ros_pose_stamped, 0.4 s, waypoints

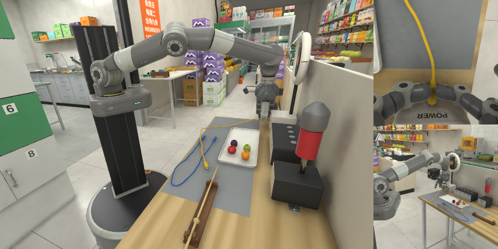R 513 594 836, -4 6 -100, -58 81 7, 3, tips 0 -18 158, 30 95 176, 0 8 161, -30 95 176. Camera 1009 -115 1159, -80 45 -39, 51 86 -6
pose: {position: {x: 0.5127, y: 0.5942, z: 0.8358}, orientation: {x: 0.305, y: -0.952, z: -0.034, w: 0.008}}
gripper: {position: 0.0028}
thumb: {thumb_x: 0.0000, thumb_y: -0.0180, thumb_z: 0.1579}
index: {index_x: 0.0303, index_y: 0.0949, index_z: 0.1762}
middle: {middle_x: 0.0000, middle_y: 0.0081, middle_z: 0.1606}
ring: {ring_x: -0.0303, ring_y: 0.0949, ring_z: 0.1762}

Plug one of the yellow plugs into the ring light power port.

pose: {position: {x: 0.5228, y: 0.6000, z: 0.8369}, orientation: {x: 0.307, y: -0.951, z: -0.034, w: 0.005}}
gripper: {position: 0.0000}
thumb: {thumb_x: 0.0000, thumb_y: -0.0011, thumb_z: 0.1470}
index: {index_x: 0.0303, index_y: 0.0941, index_z: 0.1761}
middle: {middle_x: 0.0000, middle_y: -0.0179, middle_z: 0.1406}
ring: {ring_x: -0.0303, ring_y: 0.0941, ring_z: 0.1761}
